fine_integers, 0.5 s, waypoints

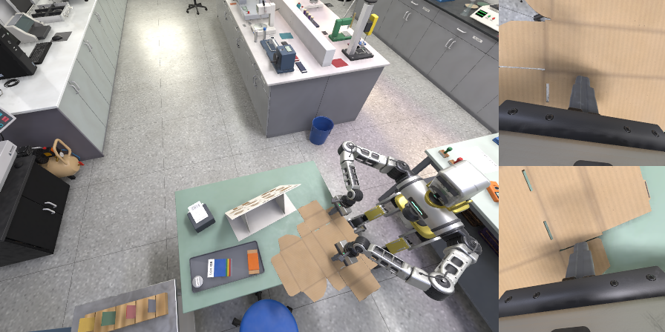R 447 -162 18, 36 0 -93, 0 -100 0, 0. L 564 68 18, 35 1 -94, 0 -100 -1, 0. Base. Camera 1051 132 1241, -17 -53 -83, -95 32 -1
44734,-16240,1756,30873,-11,5777,0,56395,6811,1763,-30824,67,-5503,0,0,0,0

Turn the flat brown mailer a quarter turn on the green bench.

41486,-16278,1033,30896,-28,5509,6,57812,3777,1175,-30954,50,-5524,2,7,-1,-10
